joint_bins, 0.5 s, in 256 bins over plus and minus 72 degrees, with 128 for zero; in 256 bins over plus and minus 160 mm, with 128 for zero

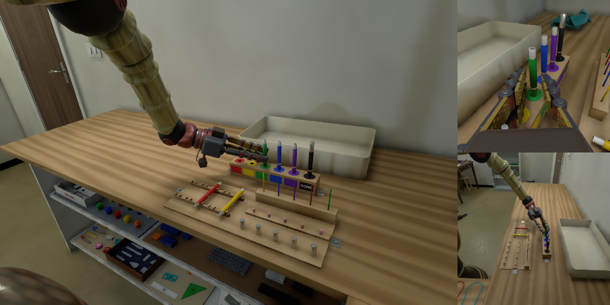R joints -16 60 33 53 -81 72 145, 777 -53 80, 31 -89 -34, -94 -33 -1, 24. Torso joints 292. Base. Camera 100 -235 436, 83 35 -44, 36 -93 -7

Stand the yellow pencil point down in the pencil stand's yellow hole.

123 116 131 138 134 122 122 47 128 128 128 128
